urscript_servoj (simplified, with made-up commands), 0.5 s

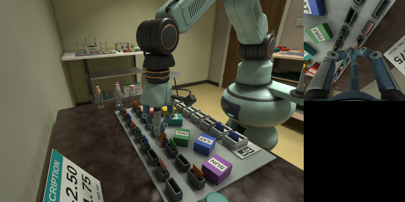R joints -28 42 75 -4 57 17, 524 288 119, 1 0 -100, 97 24 1, 0, tips 0 -9 147, 7 5 145, -5 4 146. Torso joints 287. Base. Camera 607 656 376, -17 -90 -40, -98 19 -3
servoj([-0.4956, 0.7314, 1.3036, -0.0738, 0.9924, 0.2884])
rq_move(255)
set_thumb([0.000, -0.009, 0.147])
set_index([0.007, 0.005, 0.145])
set_middle([-0.005, 0.004, 0.146])
set_torso([0.287])
set_base([0.000, 0.000, 0.0000])

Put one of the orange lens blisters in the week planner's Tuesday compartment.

servoj([-0.5589, 0.4555, 1.7996, -0.0976, 0.7822, 0.3796])
set_thumb([0.000, 0.001, 0.141])
set_index([-0.003, -0.002, 0.139])
set_middle([0.005, -0.003, 0.138])
